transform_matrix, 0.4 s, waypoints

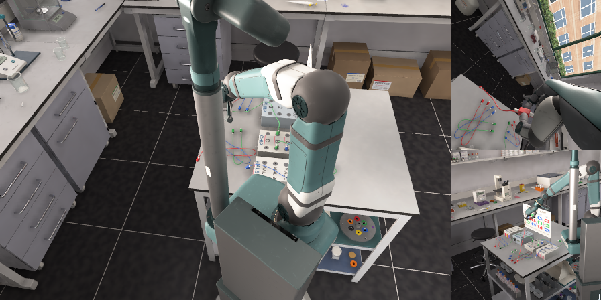R 230 423 422, 45 5 -89, -21 98 -5, 2, tips 18 34 106, 18 57 108, 7 46 62. Base. Camera -366 -159 1173, 46 45 -76, 66 -75 -5
matrix: -0.867 -0.208 0.452 0.230 -0.206 0.977 0.054 0.423 -0.453 -0.047 -0.890 0.422; gripper: 0.002; thumb: 0.018 0.034 0.106; index: 0.018 0.057 0.108; middle: 0.007 0.046 0.062
base: 0.000 0.000 0.000

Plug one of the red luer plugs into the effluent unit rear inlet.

matrix: -0.821 -0.258 0.510 0.230 -0.222 0.966 0.133 0.423 -0.527 -0.004 -0.850 0.352; gripper: 0.000; thumb: 0.019 0.051 0.097; index: 0.023 0.040 0.096; middle: 0.007 0.045 0.063
base: 0.000 0.000 -0.001
